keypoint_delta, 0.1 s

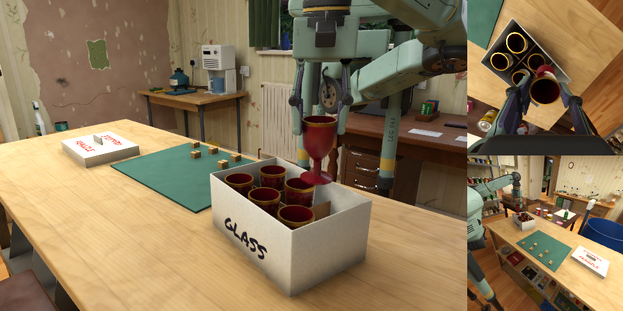R 127 127 498, 0 100 1, 97 0 -24, 50. Base. Camera 1208, -1 34 94, 100 3 0

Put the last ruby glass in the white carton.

R515500475504500497495500498 B500500500
